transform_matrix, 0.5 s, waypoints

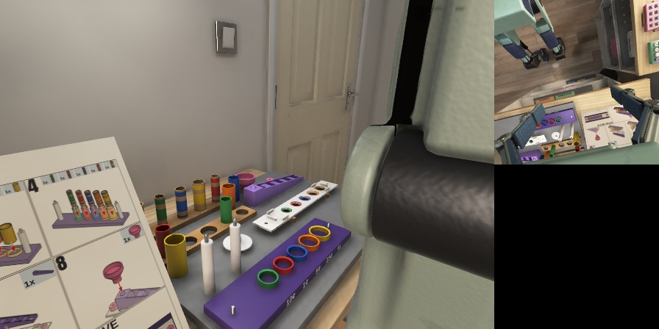R 349 253 292, 0 0 -100, 0 100 0, 138. Base. Camera 349 375 345, 62 -72 -32, -76 -65 -1
matrix: -1.000 -0.001 0.004 0.349 -0.001 1.000 -0.001 0.253 -0.004 -0.001 -1.000 0.292; gripper: 0.138
base: 0.000 0.000 0.000

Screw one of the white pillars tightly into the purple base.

matrix: -1.000 -0.001 0.004 0.352 -0.001 1.000 -0.001 0.252 -0.004 -0.001 -1.000 0.291
base: 0.107 -0.024 -0.015
